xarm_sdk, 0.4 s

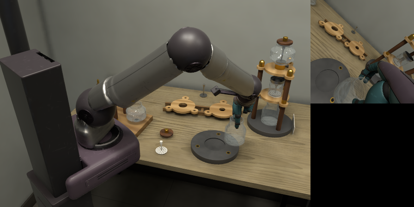R 545 -174 166, 1 0 -100, 81 59 0, 44, tips 15 18 125, 24 77 125, 6 77 125, -10 43 56, -22 42 51. Base. Camera -327 -701 848, 56 64 -52, 74 -68 -3
arm.set_servo_cartesian([544.8, -173.8, 166.3, 179.9, 0.4, 125.9])
arm.set_gripper_position(392)
arm.move_thumb(15.2, 17.6, 124.5)
arm.move_index(23.6, 77.1, 125.2)
arm.move_middle(6.1, 76.6, 125.1)
arm.move_ring(-10.1, 43.1, 55.8)
arm.move_little(-21.9, 41.6, 50.6)
base.move(0.0, 0.0, 0.0)

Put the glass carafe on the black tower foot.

arm.set_servo_cartesian([524.3, -102.1, 150.3, 179.8, 0.0, 128.3])
arm.set_gripper_position(259)
arm.move_thumb(16.2, 37.8, 120.4)
arm.move_index(22.5, 66.1, 123.5)
arm.move_middle(6.0, 65.6, 122.2)
arm.move_ring(-10.2, 43.4, 55.6)
arm.move_little(-21.5, 41.6, 50.6)
